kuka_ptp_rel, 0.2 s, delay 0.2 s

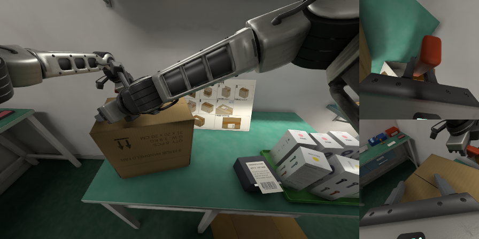R joints 116 -1 -113 98 -136 26 85, 438 218 303, 44 74 -51, 86 -51 0, 76. L joints 105 27 -124 52 -62 47 121, 694 242 234, 50 -16 -85, 85 28 44, 22. Torso joints 426. Base. Head 0 40. Camera 124 -1 529, 77 0 -64, 0 -100 0

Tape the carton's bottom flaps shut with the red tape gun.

R: PTP_REL {A1 0.12, A2 -0.01, A3 -0.01, A4 0.00, A5 0.14, A6 -0.05, A7 -0.04}
L: PTP_REL {A1 3.58, A2 -3.06, A3 2.04, A4 2.55, A5 -6.02, A6 4.12, A7 1.07}
L: GRIP(0.4)
